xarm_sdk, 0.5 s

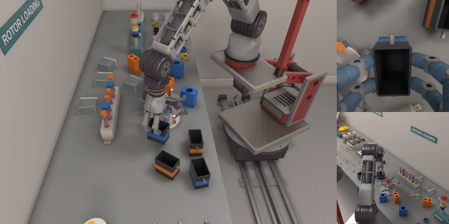R 885 255 113, 0 0 -100, 80 60 0, 42, tips 19 -29 146, 18 29 146, -18 29 146, -18 -29 146. Base. Camera 1157 858 785, -34 -65 -68, -89 46 0
arm.set_servo_cartesian([885.3, 255.0, 113.1, 179.8, 0.1, 127.0])
arm.set_gripper_position(285)
arm.move_thumb(18.6, -29.4, 146.1)
arm.move_index(18.4, 28.9, 146.4)
arm.move_middle(-18.4, 29.1, 145.9)
arm.move_ring(-18.4, -29.2, 146.2)
base.move(0.0, 0.0, 0.0)

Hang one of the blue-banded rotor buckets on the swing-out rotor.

arm.set_servo_cartesian([883.3, 210.3, 204.7, 179.9, -0.2, 109.7])
arm.set_gripper_position(186)
arm.move_thumb(18.6, -13.8, 141.4)
arm.move_index(18.4, 4.9, 138.7)
arm.move_middle(-18.4, 6.1, 138.4)
arm.move_ring(-18.4, -6.5, 139.3)
base.move(0.0, -0.1, 0.0)
